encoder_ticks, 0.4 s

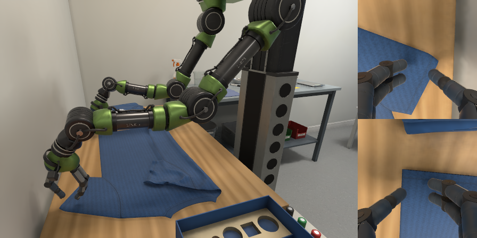R joints 11 23 80 -163 67 -28, 661 -304 852, -1 0 -100, -97 -25 1, 31, tips 0 -25 145, 12 23 146, -12 23 147. L joints 1 37 57 10 -55 164, 748 219 854, -1 0 -100, 98 -21 -1, 31, tips 0 25 145, 12 -23 146, -12 -24 146. Torso joints 633. Base. Camera 593 803 1284, -30 -89 -35, -95 32 0
2174,2305,2953,199,2805,1735,31,0,-25,145,12,23,146,-12,23,147,2063,2466,2694,2167,1421,3909,31,0,25,145,12,-23,146,-12,-24,146,633,0,0,2048

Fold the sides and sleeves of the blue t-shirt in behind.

2173,2305,2925,199,2777,1732,31,0,-25,145,12,23,146,-12,23,147,2060,2482,2633,2171,1466,3902,31,0,25,145,12,-23,146,-12,-24,146,633,0,0,2048
